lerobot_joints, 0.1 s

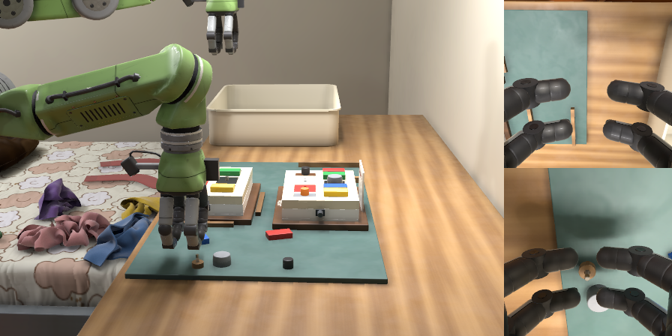R joints 4 -10 36 78 132 131 40, 461 -225 43, 0 0 -100, 5 100 0, 13, tips 18 -14 130, 18 14 130, -18 14 130, -18 -14 130. L joints 26 -8 89 38 75 -165 -44, 473 385 260, 0 0 -100, 6 100 0, 26, tips 18 21 131, 18 -21 131, -18 -20 130, -18 21 131. Torso joints 770. Base. Camera 610 -1187 430, -5 96 -27, 100 4 -2
{"right_j1.pos": 4.2, "right_j2.pos": -10.2, "right_j3.pos": 36.3, "right_j4.pos": 78.0, "right_j5.pos": 132.1, "right_j6.pos": 131.3, "right_j7.pos": 40.5, "right_grip.pos": 10, "right_thumb_x.pos": 18.4, "right_thumb_y.pos": -14.2, "right_thumb_z.pos": 130.5, "right_index_x.pos": 18.4, "right_index_y.pos": 14.4, "right_index_z.pos": 130.4, "right_middle_x.pos": -18.4, "right_middle_y.pos": 14.1, "right_middle_z.pos": 130.3, "right_ring_x.pos": -18.4, "right_ring_y.pos": -14.4, "right_ring_z.pos": 130.5, "left_j1.pos": 25.7, "left_j2.pos": -8.3, "left_j3.pos": 88.8, "left_j4.pos": 38.0, "left_j5.pos": 75.3, "left_j6.pos": -164.8, "left_j7.pos": -43.9, "left_grip.pos": 21, "left_thumb_x.pos": 18.0, "left_thumb_y.pos": 21.3, "left_thumb_z.pos": 131.1, "left_index_x.pos": 18.4, "left_index_y.pos": -21.0, "left_index_z.pos": 130.9, "left_middle_x.pos": -18.4, "left_middle_y.pos": -19.9, "left_middle_z.pos": 130.2, "left_ring_x.pos": -18.4, "left_ring_y.pos": 20.6, "left_ring_z.pos": 130.7, "t1.pos": 770.2, "forward.pos": 0.0, "left.pos": 0.0, "turn_left.pos": 0.0}

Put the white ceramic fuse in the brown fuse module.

{"right_j1.pos": 4.2, "right_j2.pos": -10.1, "right_j3.pos": 35.9, "right_j4.pos": 78.0, "right_j5.pos": 132.5, "right_j6.pos": 130.8, "right_j7.pos": 40.8, "right_grip.pos": 10, "right_thumb_x.pos": 18.4, "right_thumb_y.pos": -14.9, "right_thumb_z.pos": 130.8, "right_index_x.pos": 18.4, "right_index_y.pos": 14.9, "right_index_z.pos": 131.2, "right_middle_x.pos": -18.4, "right_middle_y.pos": 14.7, "right_middle_z.pos": 131.1, "right_ring_x.pos": -18.4, "right_ring_y.pos": -14.0, "right_ring_z.pos": 131.2, "left_j1.pos": 25.7, "left_j2.pos": -8.3, "left_j3.pos": 88.8, "left_j4.pos": 38.1, "left_j5.pos": 75.2, "left_j6.pos": -164.8, "left_j7.pos": -43.8, "left_grip.pos": 21, "left_thumb_x.pos": 18.0, "left_thumb_y.pos": 21.3, "left_thumb_z.pos": 131.1, "left_index_x.pos": 18.4, "left_index_y.pos": -20.8, "left_index_z.pos": 131.3, "left_middle_x.pos": -18.4, "left_middle_y.pos": -19.8, "left_middle_z.pos": 130.2, "left_ring_x.pos": -18.4, "left_ring_y.pos": 20.8, "left_ring_z.pos": 130.8, "t1.pos": 770.2, "forward.pos": 0.1, "left.pos": 0.0, "turn_left.pos": 0.0}
